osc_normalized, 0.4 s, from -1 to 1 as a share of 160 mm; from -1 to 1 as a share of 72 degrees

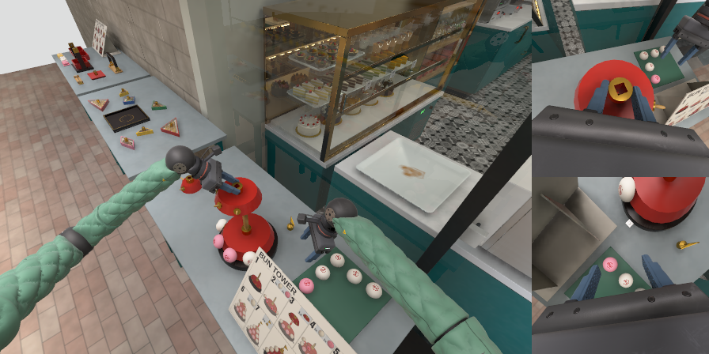R 785 -112 217, -16 34 -93, 79 61 8, 72. L 799 180 344, 48 -57 -67, -77 -64 0, 39. Base. Camera 313 -254 998, 61 39 -69, 53 -85 -1

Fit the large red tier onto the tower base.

[0.000, 0.000, 0.000, 0.000, 0.000, 0.000, -0.30, 0.011, -0.106, -0.159, 0.002, 0.004, -0.017, 0.47, 0.000, 0.000, 0.000]
